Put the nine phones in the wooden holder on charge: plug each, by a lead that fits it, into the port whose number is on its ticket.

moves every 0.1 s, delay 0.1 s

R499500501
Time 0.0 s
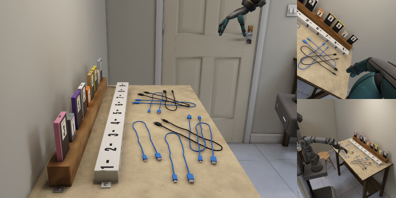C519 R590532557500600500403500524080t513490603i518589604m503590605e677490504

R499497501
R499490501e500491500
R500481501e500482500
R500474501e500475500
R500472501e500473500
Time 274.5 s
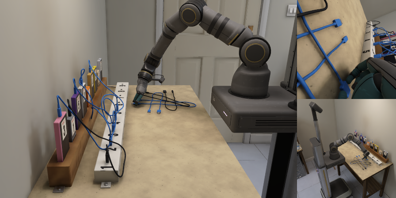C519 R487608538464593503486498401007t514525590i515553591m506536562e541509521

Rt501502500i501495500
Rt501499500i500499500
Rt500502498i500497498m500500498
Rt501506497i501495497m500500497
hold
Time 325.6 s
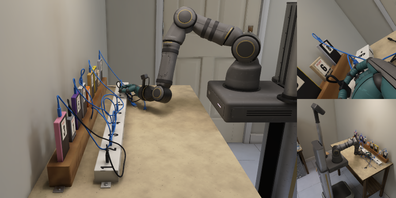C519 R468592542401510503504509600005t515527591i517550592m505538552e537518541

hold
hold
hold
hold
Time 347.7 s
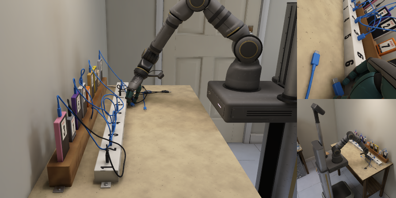C519 R483604534485598509445499417014t513520604i513558605m505537562e547497532

hold
R501503500505500505500
R501502499509500511500
R502502498512500515500
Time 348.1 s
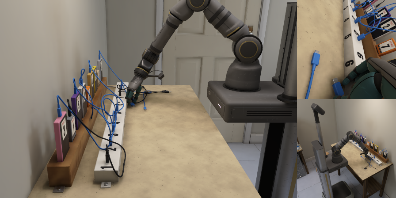C519 R483604534483598510445499417014t513520604i513558605m505536562e548497533

R503502498512500516500
R503503499509500511500
R502504500506500506500
hold
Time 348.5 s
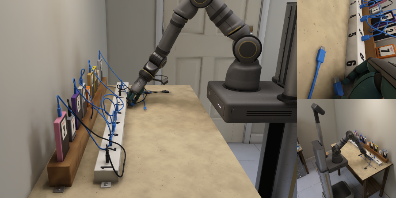C519 R483604534466591522445500417014t513520604i513558605m505536562e551494533

hold
hold
hold
hold
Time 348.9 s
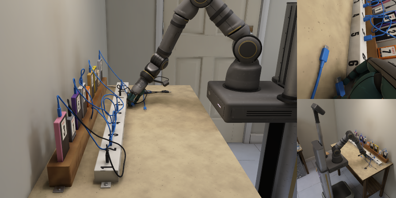C519 R483605534465590524445500417014t513520604i513558605m505536562e551494533

Rt500502500i500499500
Rt500505500i500496500
hold
Rt500504500i500496500
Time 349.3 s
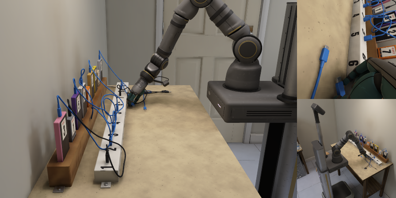C519 R483605534465590524445500417013t512522604i513558605m505536562e551494533

Rt500504500i500496500
Rt500504500i500496500
Rt501502499i501498499
Rt501505498i501494498m500500498
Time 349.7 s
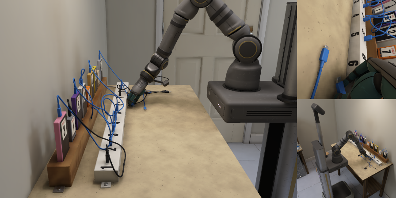C519 R483605534465590524445500417008t512525605i512555606m505536562e551494533

Rt501507498i501492498m500500497
Rt501505499i501494499
Rt500502500i500498500m500500497
hold
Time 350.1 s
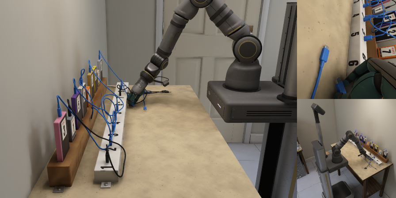C519 R483605534465590524445500417006t513526604i513553605m505537560e551494533

Rm500500498
Rm500500498
hold
R500500499t501505499i501496499
R501500497t501507498i501495498m500500498
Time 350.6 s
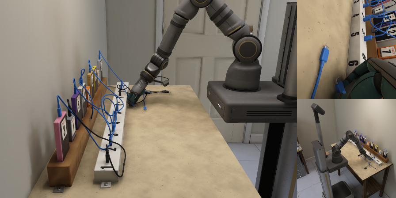C519 R483605534465590524445500417007t512526604i513553605m505537557e551494533

R503499492t501506499i501496499
R505499487t500503499i500499500
R508499481t501502499m500500501
R510499476t500503499i500496499
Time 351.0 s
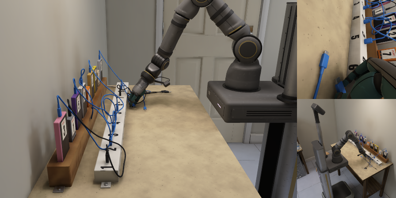C519 R485605531465591524445500417006t512526604i513554605m506537555e551494532

R512500472
R512500468
R513500466
R514500465
